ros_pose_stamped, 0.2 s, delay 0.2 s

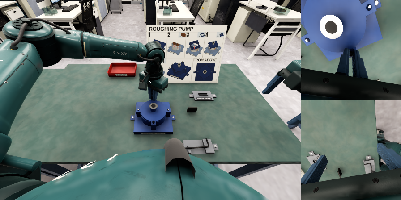R 407 -338 195, 0 0 -100, -99 -17 0, 110. L 480 65 77, -1 -1 -100, 49 87 -1, 9. Base. Head 10 49. Camera 106 13 487, 65 11 -75, 17 -99 0
right_pose: {position: {x: 0.4069, y: -0.3379, z: 0.1952}, orientation: {x: -0.764, y: 0.645, z: -0.002, w: 0.002}}
right_gripper: {position: 0.1095}
left_pose: {position: {x: 0.4802, y: 0.0651, z: 0.0771}, orientation: {x: -0.251, y: -0.968, z: 0.004, w: 0.003}}
left_gripper: {position: 0.0089}
base: {forward: 0.0000, left: 0.0000, turn_left: 0.000}
head: {pan: 0.170, tilt: 0.852}

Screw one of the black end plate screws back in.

right_pose: {position: {x: 0.4073, y: -0.3377, z: 0.1950}, orientation: {x: -0.764, y: 0.645, z: -0.002, w: 0.001}}
right_gripper: {position: 0.1100}
left_pose: {position: {x: 0.4808, y: 0.0655, z: 0.0761}, orientation: {x: -0.407, y: -0.913, z: 0.003, w: 0.005}}
left_gripper: {position: 0.0220}
base: {forward: -0.0002, left: -0.0001, turn_left: 0.000}
head: {pan: 0.170, tilt: 0.851}
